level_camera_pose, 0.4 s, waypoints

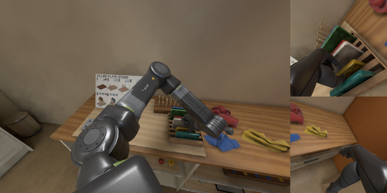R 528 300 1, 0 100 0, 86 0 51, 96, tips 15 -12 123, 21 106 124, 4 106 125, -13 107 122, -28 104 102. L 245 507 360, -25 96 11, -17 7 -98, 9, tips 15 -30 125, 15 -63 126, 7 -44 74, -10 -40 66, -21 -39 60. Base. Head 60 36. Camera 612, -1 59 80, 100 2 0
R632575250500600500586500551096t500500500i500500500m500500500r500500500l500500500 L561627340475596511483507402009t500500500i500500500m500500500r500500500l500500500 B500500500 E500500

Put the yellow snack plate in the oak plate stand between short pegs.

L561628340476596510483507402000t500492498i501508498l500500498
